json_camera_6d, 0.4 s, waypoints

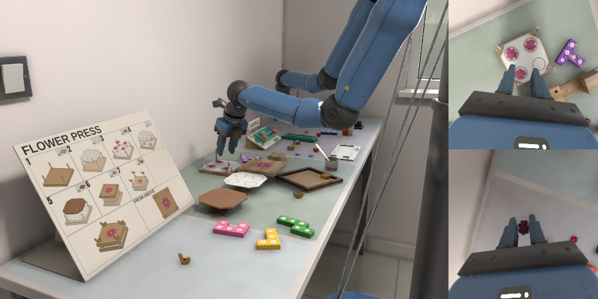R 268 -155 1911, -1 75 66, 100 -3 5, 26. L 5 1 1313, -18 77 61, 88 -15 45, 34. Base. Camera 443, -2 -96 -27
{"right": {"position": [0.268, -0.155, 1.911], "rotation": [-0.062, -0.656, 0.752, 0.998, -0.033, 0.053], "gripper": 0.026}, "left": {"position": [0.005, 0.001, 1.313], "rotation": [-0.440, -0.618, 0.652, 0.879, -0.147, 0.454], "gripper": 0.034}, "base": [0.000, 0.000, 0.000]}

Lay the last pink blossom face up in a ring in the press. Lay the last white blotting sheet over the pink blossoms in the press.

{"right": {"position": [0.266, -0.163, 1.900], "rotation": [-0.005, -0.646, 0.763, 1.000, 0.003, 0.009], "gripper": 0.026}, "left": {"position": [0.003, 0.000, 1.311], "rotation": [-0.441, -0.617, 0.652, 0.879, -0.148, 0.454], "gripper": 0.034}, "base": [0.000, 0.000, 0.000]}
